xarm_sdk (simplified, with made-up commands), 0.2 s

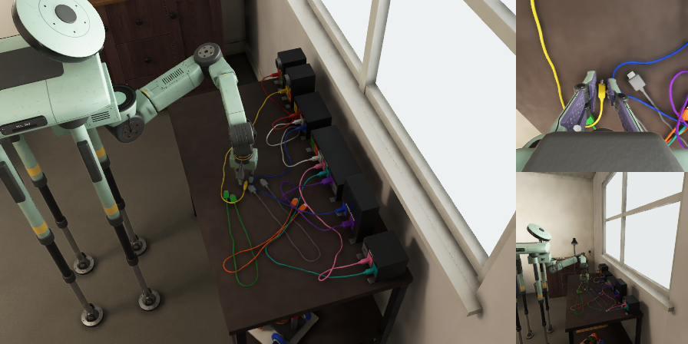R 572 -238 30, 6 11 -99, 88 -48 0, 19. Base. Camera 262 -1376 1483, 19 61 -77, 94 -33 -3
arm.set_servo_cartesian([571.7, -238.1, 29.7, -179.8, -7.1, 61.5])
arm.set_gripper_position(134)
base.move(0.0, 0.0, 0.0)

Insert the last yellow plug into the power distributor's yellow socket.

arm.set_servo_cartesian([564.9, -250.5, 27.7, -179.8, -7.1, 61.5])
